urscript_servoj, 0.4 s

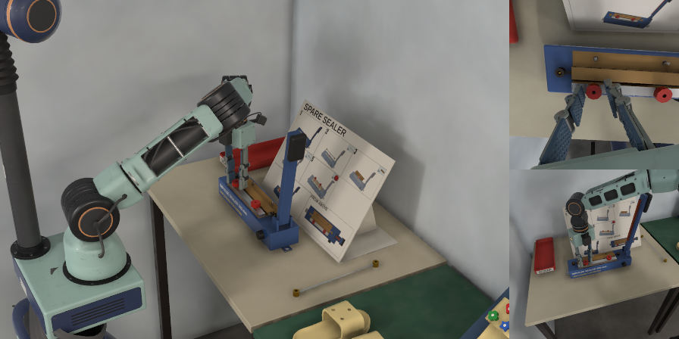R joints 7 60 62 83 -55 70 -133, 537 277 893, 1 0 -100, 26 -96 0, 37. Torso joints 332. Camera -348 -1347 1979, 44 75 -50, 87 -50 0
servoj([0.1170, 1.0485, 1.0859, 1.4418, -0.9615, 1.2204, -2.3219])
rq_move(186)
set_torso([0.332])

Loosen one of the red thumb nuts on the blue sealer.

servoj([0.0512, 0.9613, 0.9306, 1.4421, -0.8146, 1.1427, -1.5225])
